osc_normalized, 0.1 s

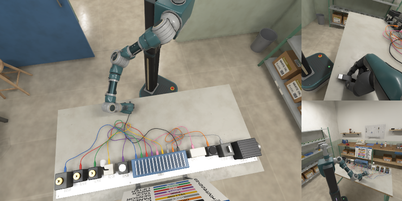R -14 -478 14, -17 36 -92, 91 42 0, 3, tips 15 32 124, 20 57 125, 6 44 69, -10 40 61, -21 39 55. Base. Camera 330 -774 1142, -19 34 -92, 86 51 1

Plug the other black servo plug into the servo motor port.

[0.000, 0.000, 0.000, 0.000, 0.000, 0.000, 1.00, 0.000, 0.000, 0.000, 0.000, 0.000, 0.000, 0.000, 0.000, 0.000, 0.000, 0.000, 0.000, 0.000, 0.000, 0.000, 0.000, 0.000, 0.000]
